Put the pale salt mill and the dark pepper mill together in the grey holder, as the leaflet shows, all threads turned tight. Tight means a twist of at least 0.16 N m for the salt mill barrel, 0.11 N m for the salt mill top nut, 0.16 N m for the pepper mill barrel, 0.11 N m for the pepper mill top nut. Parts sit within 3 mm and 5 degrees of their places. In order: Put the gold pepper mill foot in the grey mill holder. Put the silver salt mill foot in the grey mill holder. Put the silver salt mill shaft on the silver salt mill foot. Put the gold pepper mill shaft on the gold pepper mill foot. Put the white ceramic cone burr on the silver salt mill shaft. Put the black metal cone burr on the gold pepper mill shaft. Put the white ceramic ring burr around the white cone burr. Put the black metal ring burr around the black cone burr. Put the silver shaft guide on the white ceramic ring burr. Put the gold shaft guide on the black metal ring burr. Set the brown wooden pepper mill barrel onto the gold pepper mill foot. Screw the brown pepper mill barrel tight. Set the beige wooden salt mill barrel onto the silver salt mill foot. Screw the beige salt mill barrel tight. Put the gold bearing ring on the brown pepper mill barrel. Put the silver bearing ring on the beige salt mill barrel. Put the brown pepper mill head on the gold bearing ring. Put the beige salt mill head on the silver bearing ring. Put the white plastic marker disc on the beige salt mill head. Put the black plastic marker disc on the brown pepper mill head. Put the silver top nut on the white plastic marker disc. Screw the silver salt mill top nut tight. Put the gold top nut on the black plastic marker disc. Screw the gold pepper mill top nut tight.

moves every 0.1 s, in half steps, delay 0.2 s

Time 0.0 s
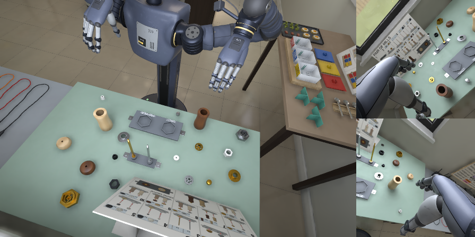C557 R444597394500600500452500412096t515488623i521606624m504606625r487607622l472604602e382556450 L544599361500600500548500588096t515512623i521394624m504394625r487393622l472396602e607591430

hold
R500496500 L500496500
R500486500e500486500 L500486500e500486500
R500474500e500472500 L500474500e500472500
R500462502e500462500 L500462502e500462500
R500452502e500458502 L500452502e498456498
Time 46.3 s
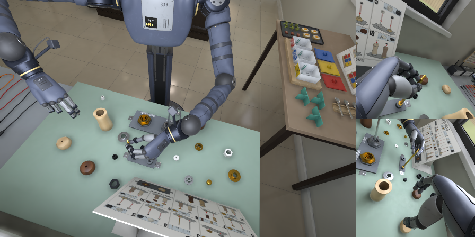C557 R413629341500600500578500437068t515505624i524588625m507588625r490540566l478539559e351569420 L471642313412541525528500596001t516459624i522442624m504444622r490459566l479461559e566634390

L500450522500522500500
L502456536500532500500
L502466546502538500500
L501474552502540500500
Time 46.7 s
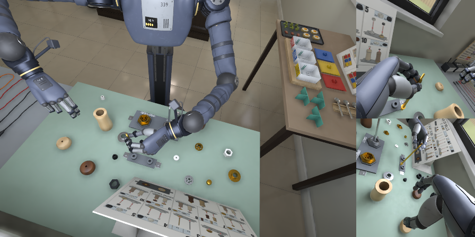C557 R413629341500600500578500437068t515505624i524588625m507588625r490540566l478539559e351569420 L471633317416541535538500592000t516458624i522441624m505445622r490459566l479461559e567631387

L499480556500540502500
L501488560500538502500
L501496560500538500500
L501502558500540500500
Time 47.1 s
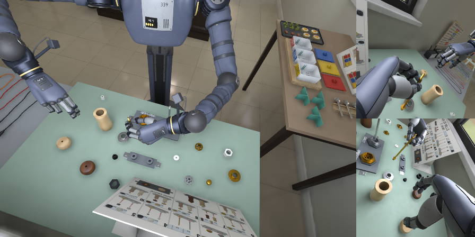C557 R413629341500600500578500437068t515505624i524588625m507588625r490540566l478539559e351569420 L471628329429540557563500578000t516458624i522441624m505445622r490459566l479461559e566628384

L499510554502538500500
L500518544502532500500
L498520530500524500500
L500512514
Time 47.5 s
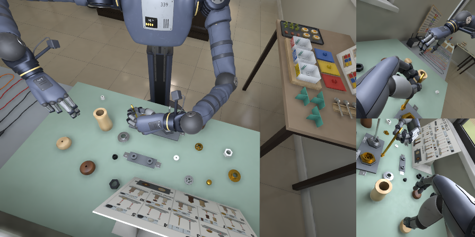C557 R413629341500600500578500437068t515505624i524588625m507588625r490540566l478539559e351569420 L472629342447540575581500558000t516458624i522441624m505445622r490459566l479461559e564628383

L500504504500504500500
hold
hold
L506500514498500500500
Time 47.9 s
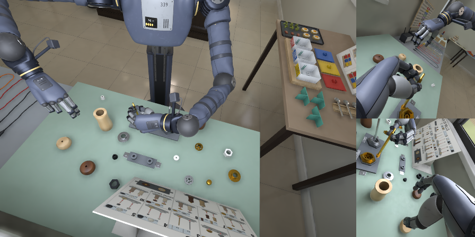C557 R413629341500600500578500437068t515505624i524588625m507588625r490540566l478539559e351569420 L472632345453540579586500551000t516458624i522441624m505445622r490459566l479461559e561628382

L510500528496500502500
L516500542494500504500e536516526
L519500548492500506500
L518508544488500510500
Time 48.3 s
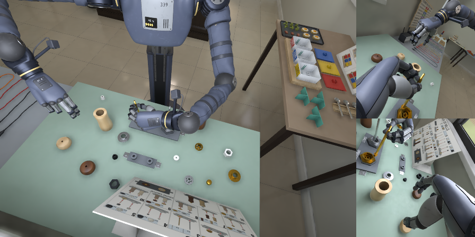C557 R413629340500600500578500437068t515505624i524588625m507588625r490540566l478539559e351569420 L473632349453541578586502551000t516458624i522441624m505445622r490459566l479461559e563630384

L514514534486500512500
L508518518490500508500
L502518506494500504500
L500512502
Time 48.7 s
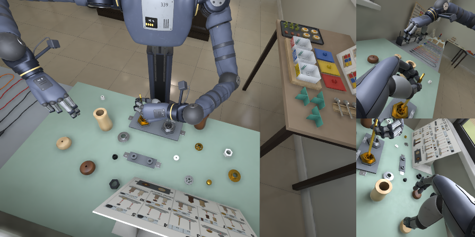C557 R413629341500600500578500437068t515505624i524588625m507588625r490540566l478539559e351569420 L477634357450545574585512551000t516458624i522441624m505445622r490459566l479461559e570634392

L500504500
hold
hold
L500502500
L500504500
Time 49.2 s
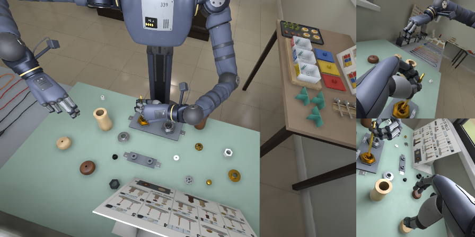C557 R413629341500600500578500437068t515505624i524588625m507588625r490540566l478539559e351569420 L477636357449545573585513551000t516458624i522441624m505445622r490459566l479461559e571636394

L500508500
L500508500
L500506502
hold
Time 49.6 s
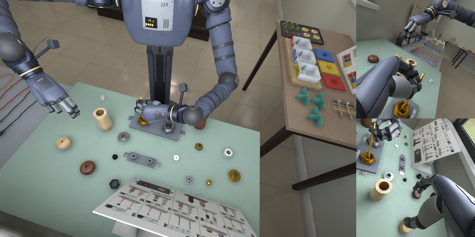C557 R413629341500600500578500437068t515505624i524588625m507588625r490540566l478539559e351569420 L477637357449545573585513551000t516458624i522441624m505445622r490459566l479461559e571636394

hold
hold
L500508500
L500516500
L500514500
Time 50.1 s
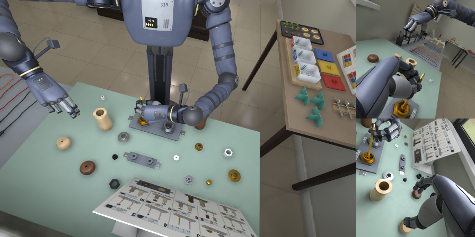C557 R413629341500600500578500437068t515505624i524588625m507588625r490540566l478539559e351569420 L477638357449546573585513551000t516458624i522441624m505445622r490459566l479461559e570636394

hold
hold
Lt499499500i500503499m500505498
Li500501500m500502499
Lt500501500i500499500m500499500
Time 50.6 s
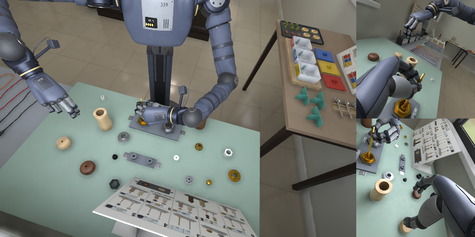C557 R413629341500600500578500437068t515505624i524588625m507588625r490540566l478539559e351569420 L477640357449545573585513551000t516458624i522441624m505445622r490459566l479461559e570637395

L502498500t500501499i500497500m500497500
L506494492t500502499i500496500m500496500
L512488482t500504500i500496500m500495501
L520482472t500513501i501492501m500490502
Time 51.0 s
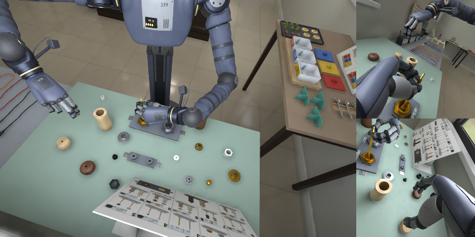C557 R413629341500600500578500437068t515505624i524588625m507588625r490540566l478539559e351569420 L477640357449545573585513551004t516460624i522439624m505443622r490459566l479461559e570637395

L524478466i501494501m501492502
L524478464t500510500i501497501m501494502
L520482470i501500500m501497501
L512488484m501498501
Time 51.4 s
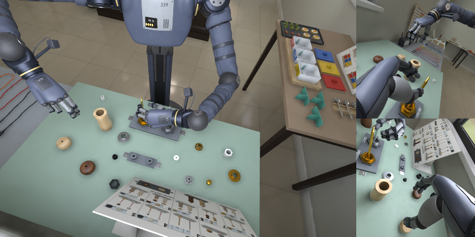C557 R413629341500600500578500437068t515505624i524588625m507588625r490540566l478539559e351569420 L481636351449545573585513551023t515471624i523432625m505434624r490459566l479461559e571634392

Li501500500
L500500500
hold
hold
Rt500498500i499503500m499495499
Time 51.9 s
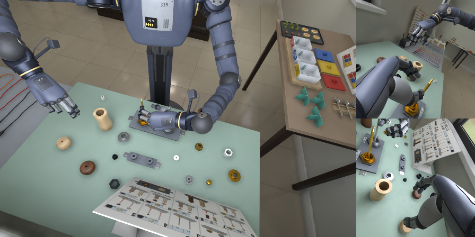C557 R413629341500600500578500437068t515505624i524588625m507588625r490540566l478539559e351569420 L483634348449545573585513551027t515474624i524432625m506432625r490459566l479461559e571632389

Rt500493501i496509501m498478490
Rt500487500i494513500m499463472
Rt500486498i493513498m500462459
Rt500490498i498508498m499477463
Rm499491477
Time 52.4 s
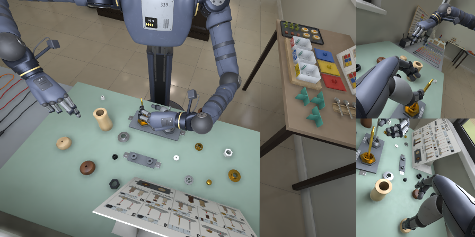C557 R413629341500600500578500437069t515495625i521598626m507559608r490540566l478539559e351569420 L483634348449545573585513551027t515474624i524432625m506432625r490459566l479461559e570632389

Ri498504498m501498489
Ri497502499m501499495
R502500504t500508501i497496501m501499497 L502496500498500500500
R502500518504498498500t500511501i498488501 L514484500494498496500
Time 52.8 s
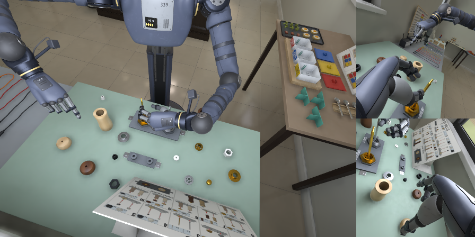C557 R413629341500600500578500437072t515488623i517605624m505544577r490540566l478539559e351569420 L483634348449545573585513551027t515474624i524432625m506432625r490459566l479461559e570632389

R504504536506496494500t500514501i499487501 L528468498488496490500
R505516554508492492500t500511497i500488498 L548458499482494486500
R505530568510490492500t500511491i500489489 L566454499478492482500
R505544576514490490500t501513483i501487483 L580458499474492480500
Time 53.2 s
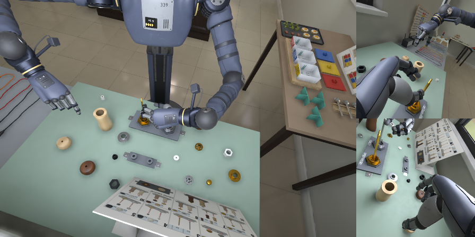C557 R413630346502600503579500438053t515501624i515593625m506544575r490540566l478539559e350571423 L487630348450552569585512551027t515474624i524432625m506432625r490459566l479461559e574630389

R505554578516490490500i502489485 L588464497472492478500e574454517
R507562576516488490500t500504495i500500499 L592470497474490478500e574452523
R507566574516488490500t499505498i500496500m500500498r500500499l501500499 L592476497474492478500
R507568572516488490500t499500500i499501499m500500499r499500500l501500500 L592484497474492478500
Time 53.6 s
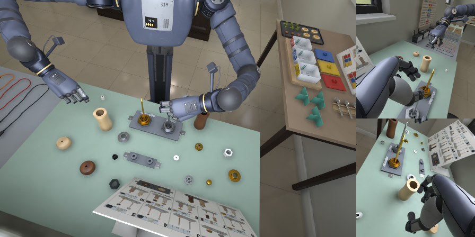C557 R415640362508599513583500445031t516515609i516577609m506544575r490540566l478539559e349575432 L505622347456572554583510555027t515474624i524432625m506432625r490459566l479461559e588622392

R505570568516490490500t500505498i501494495m500500498r500500499l500500499 L594488495474492476500
R505572560516490490500t501509498i502492496m500500497r500500497l500500498 L594492495474492476500
R507570554514490492500t501512497i502488496 L594496497474494476500
R506562544512490494500t500497500i500501500m500500502r500500501l500500501 L594502497474494476500
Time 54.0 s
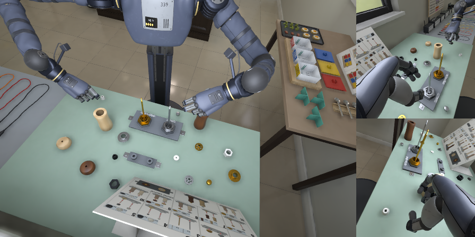C557 R416655378514596526588500452027t515518608i516575608m506544573r490540565l479539559e348577435 L525620345467587536580506559027t515474624i524432625m506432625r490459566l479461559e602613399

R506554534510492494500t500494499i499507501r500500502e504508474 L594508497476494474500
R504542524508494496500e506510476 L590516497476494474500
R504532514506496498500r500500501e506512482 L582522497476494476500
R502518508r500500501 L570526499480494480500
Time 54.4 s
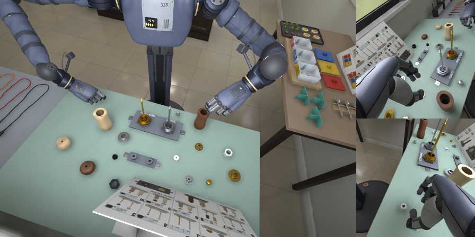C557 R418668387517592535591500458025t516519607i517574607m506544574r490540565l478539559e349578430 L546621344483597518578503562027t515474624i524432625m506432625r490459566l479461559e612606409

L556530499484496482500
L538528500488498486500
L524524500490498490500
L512514498
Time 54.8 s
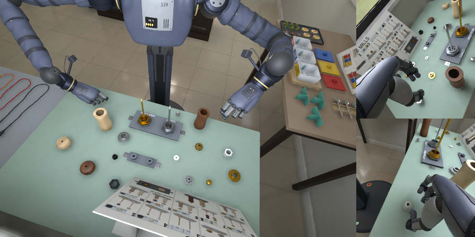C557 R418671389517591537591500459027t516518606i516576607m506544574r490540566l478539559e349580428 L560627343497600503576500565027t515474624i524432625m506432625r490459566l479461559e619600421

hold
L500500500
hold
Rt500504500i500496500
R498510506i500495500
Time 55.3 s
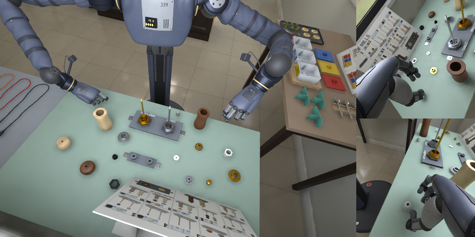C557 R418671388517591537591500459027t516518606i516576607m506544574r490540566l478539559e349580428 L563629343500600500576500565027t515474624i524432625m506432625r490459566l479461559e620599424

R498522514
R500528516t501502500i501496500
R502528514i500498500 L500500500
R504524510
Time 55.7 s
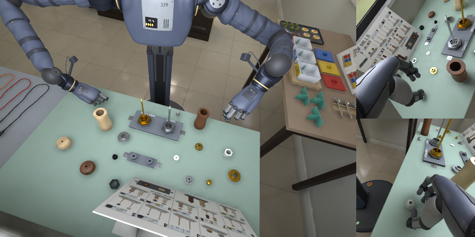C557 R418674390517591537591500459021t516522606i517571608m506544574r490540566l478539559e349580428 L563629343500600500576500565027t515474624i524432625m506432625r490459566l479461559e620599424

R504518508t500499500i500498500
R502510504t500503499i501494498m500500498r500500498l501500499
Rt500501500i500498500m500499500r499500500l501500500
Rt500502500i500502500m500500501r500500501
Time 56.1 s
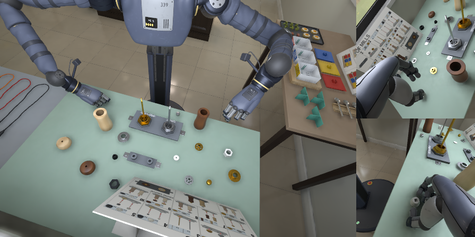C557 R418678392516591537591500459019t517522606i517569607m506544574r490540566l478539559e350582426 L563629343500600500576500565027t515474624i524432625m506432625r490459566l479461559e620599424

Rm500500501r500500501l500500501
Rt500503501i500496501
Rt500505500i500496500
Ri500495500
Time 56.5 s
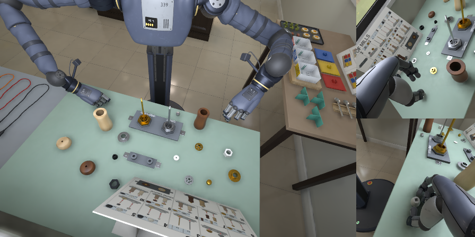C557 R418679392516591537591500459017t517524606i517569607m506543574r490540566l479539559e350582425 L563629343500600500576500565027t515474624i524432625m506432625r490459566l479461559e620599424

Rt500504500i500495500
hold
Rt500502500i500495500
Rt500498499i500499499
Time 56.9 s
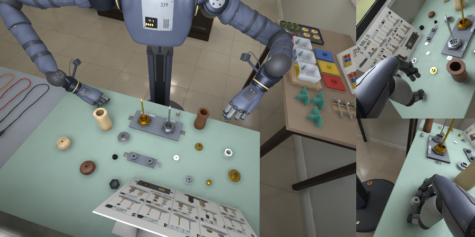C557 R418679392516591537591500459009t517529606i518563608m506543574r490540566l479539560e350582426 L563629343500600500576500565027t515474624i524432625m506432625r490459566l479461559e620599424

Rt500501499i501497498m500500499r500500499l500500499
Rt500504498i501495497m500500497r500500497l501500497
Rt500502499i500498499 L500500500
Rm500500497r500500497
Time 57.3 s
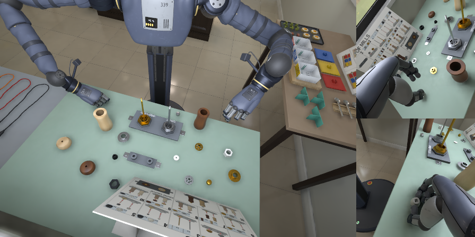C557 R418679392516591537591500459009t517528606i518562608m506543574r490540566l479539559e350582425 L563629343500600500576500565027t515474624i524432625m506432625r490459566l479461559e620599424

Rt500500499m500500497r500500497l500500498
Rm500500497l500500498
Rm500500497r500501498
Rt500502499i501497499l500501499
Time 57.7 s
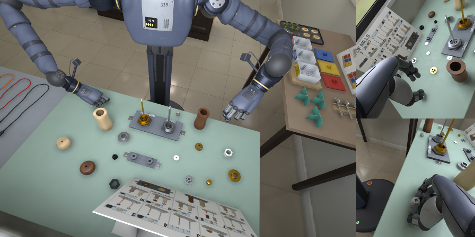C557 R418679392516591537591500459009t518529606i518562608m506543569r490540561l479539556e350582426 L563629343500600500576500565027t515474624i524432625m506432625r490459566l479461559e620599424

R500498500
R500486500r500501499l500501499
R502470500500498500500
R504450498500492500500
R508432496500486500500
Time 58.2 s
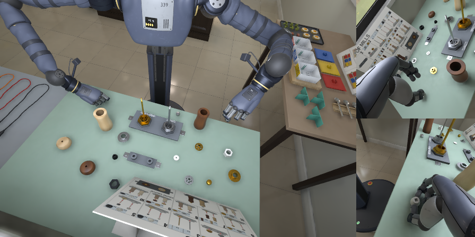C557 R418677392517591537591500459009t518529606i518562608m506543567r490541560l479540554e350582426 L563629343500600500576500565027t515474624i524432625m506432625r490459566l479461559e620599424

R516416490500482500500i500496498
R528406484500480500500t500503499i500495498m500501499r499501499
R542406476502478500500m500501498r499501498l500501499
R554412473502476500500t500504498i501494497l500501498
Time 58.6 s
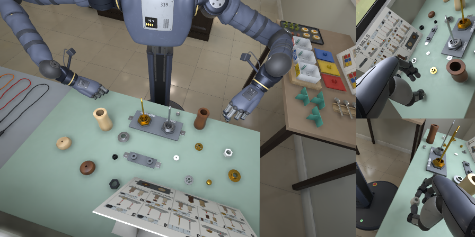C557 R420664391513592538594500467009t518529606i518562608m506543567r490541560l479540554e349579431 L563629343500600500576500565027t515474624i524432625m506432625r490459566l479461559e620599424

R566420465502476500500i501493497m500500497r500501498
R574430461502476500500t499502498i501495498r500501498
R582440457500478498500i501496498m500500499r500500499e537482388
R587450453500478498500t499501499m500500501r500500501l501500501e549478387
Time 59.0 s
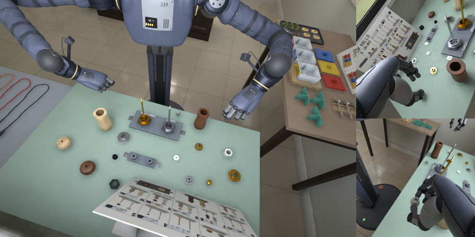C557 R433643385505591540599501486009t518530607i518562608m506544564r490543557l478541552e351577421 L563629343500600500576500565027t515474624i524432625m506432625r490459566l479461559e620599424

R591458451500478500500m500500502r500499502l501499501e561480385
R593464451500478500500m500500502e573486389
R595472451500478500500t500502498i501495498e581488397
R597478451500478498500t500503498m500500499r500500499e589492405
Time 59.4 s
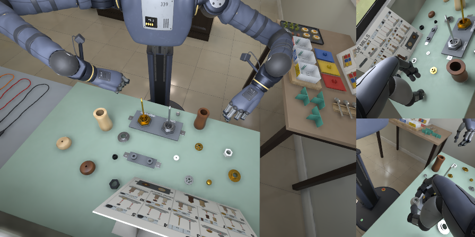C557 R451632375498591541600501503009t518530607i518562608m506544565r490542558l479541553e361573396 L563629343500600500576500565027t515474624i524432625m506432625r490459566l479461559e620598424

R597482449500478498500t500504498i501494498r500501498l500501499e601498411
R597486449498478500500i501493497m500501498e607496421
R597494451498478500500t500505497r500501498l500501498e615504429
R597496449500478500500m500501499e617510441
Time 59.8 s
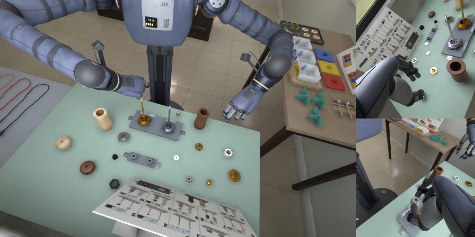C557 R472628364492591540598500520009t518530607i518562608m506544565r490542558l478541552e381572375 L563629343500600500576500565027t515474624i524432625m506432625r490459566l479461559e620598424

R595500451500478500500m500500499e623512451
R590502453498480498500e620510463
R578504459498482500500
R564506467500484500500
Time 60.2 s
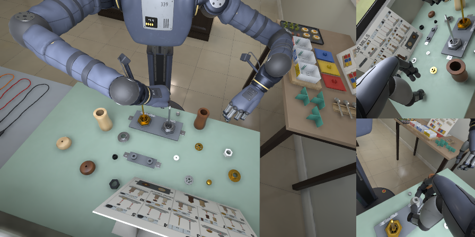C557 R492627353485591538593500536009t518530607i518563608m506545563r490543556l478542551e407573362 L563630343500600500576500565027t515474624i524432625m506432625r490459566l479461559e620598424

R548508477498488500500
R532506482498492500500
R516504490t500504498
Rt499502499i500495498
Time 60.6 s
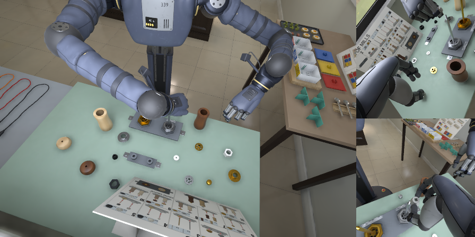C557 R505629347481591536589500545009t518530607i518563608m506545563r490543556l478542551e428576359 L563629343500600500576500565027t515474624i524432625m506432625r490459566l479461559e620599424

Rt499501499i500496498m500499502r500500501l500500501
Rr500499502l501499502
Rm500499503
Rr500499502l501499502
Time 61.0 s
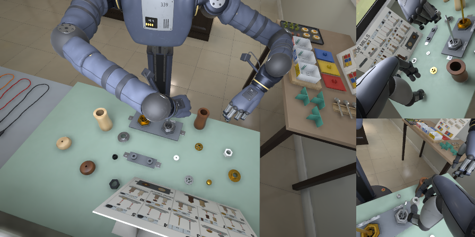C557 R506629346481591536589500546009t518530607i518562608m506545564r490543557l478542551e432577359 L563629343500600500576500565027t515474624i524432625m506432625r490459566l479461559e620599424

R498502508500498500500
R490504522500494500500
R488510526500492500500
R490516520502490500500e498500500
R496522514502490500500e506508500
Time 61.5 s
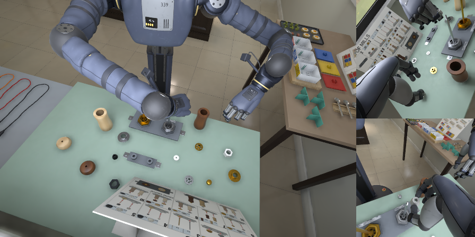C557 R506629348480591536588501548009t518530607i518562608m506544566r490541559l479540554e430577359 L563629343500600500576500565027t515474624i524432625m506432625r490459566l479461559e620599424

R500524506e506512500
R500524502
R498520500
R498516500
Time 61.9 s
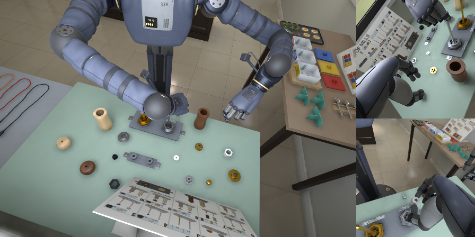C557 R504634351478591535585500553009t518530607i518562608m506544566r490541559l479540554e430579359 L563630343500600500576500565027t515474624i524432625m506432625r490459566l479461559e620599424

R498510500
R500506500
R500506500
R500504500
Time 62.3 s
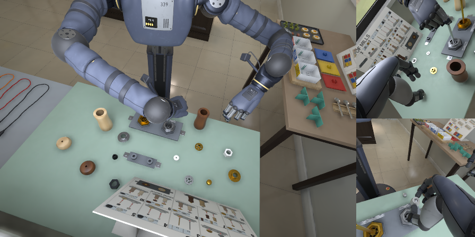C557 R504637351478591535585500553009t518530607i518562608m506544566r490541559l479540554e430580359 L563629343500600500576500565027t515474624i524432625m506432625r490459566l479461559e620598424

Rt499502498m500500501
Ri501495498m500501500
R500502500t499503498m500501499r500501499l500501499
Rt499504498i501494497m500501498r500501498
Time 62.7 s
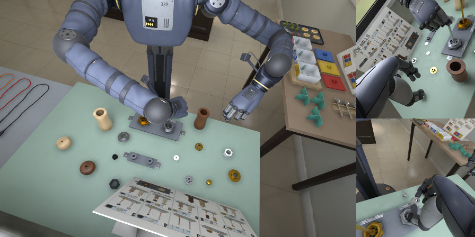C557 R504638351478591535585500553009t518530607i518562608m506544566r490541559l479540554e430581359 L563629343500600500576500565027t515474624i524432625m506432625r490459566l479461559e620598424

R500502500500504500500t499505498i501493497m500500497l500501498
R498500500500512500500t499505497r499501498
R498500500500520500500
R498498500500526500500t500503498i501494498l500500499
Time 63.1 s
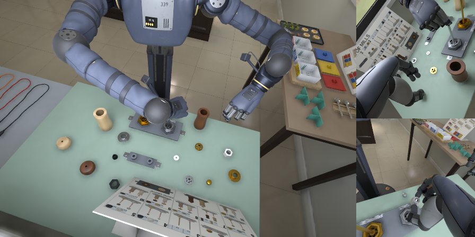C557 R504638351478591535585500552009t518530607i518562608m506545565r490542558l478541552e430581359 L563629343500600500576500565027t515474624i524432625m506432625r490459566l479461559e620598424

R498500500500530500500t500501498i501496498m500500501l501500500
R498500500500532500500m500500502r500499501l500499501e458492504
R498500500500532500500r500499502l501499502 Le502496500
R498498498500532500500m500500502
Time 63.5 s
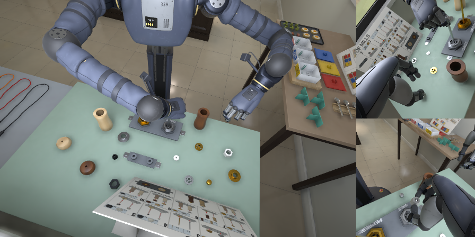C557 R504638351485591539593500536009t517530607i518563609m506545563r490543557l478542551e423581359 L563629343500600500576500565027t515474624i524432625m506432625r490459566l479461559e620598424

R498500498500524498500
R498504500
R500504500500502500500
hold
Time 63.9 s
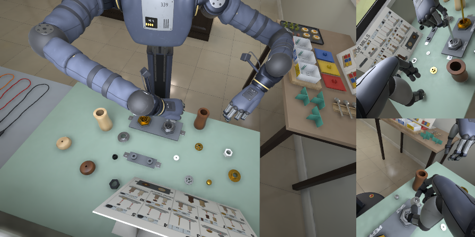C557 R504638351494591541599500515009t517529606i518563608m506545566r490542559l479541553e415579360 L563629343500600500576500565027t515474624i524432625m506432625r490459566l479461559e620598424

hold
hold
hold
R498514502
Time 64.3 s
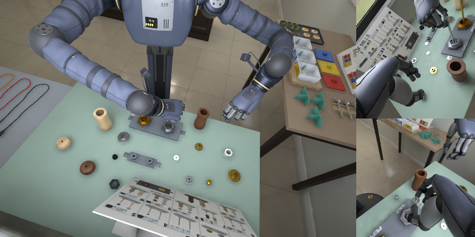C557 R504639351494591541599500514009t517529606i518563608m506545566r490542559l479541553e415579360 L563629343500600500576500565027t515474624i524432625m506432625r490459566l479461559e620598424

R500528502
R500544500
R500554500e510526500
R500560500e510528502
